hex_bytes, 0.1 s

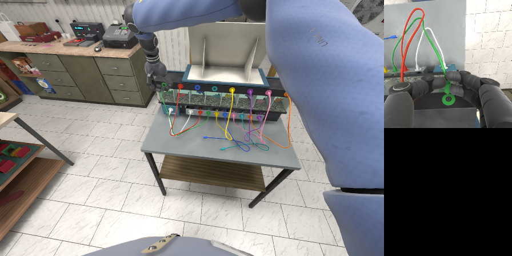R -177 457 723, 4 99 14, -96 0 26, 1, tips 0 -15 159, 15 5 161, -15 14 161. Base. Camera 707, 0 73 68, 100 0 0

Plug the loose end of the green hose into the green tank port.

7C47FE80D7FB7A77C6FFF800800800800800800800800800800800800
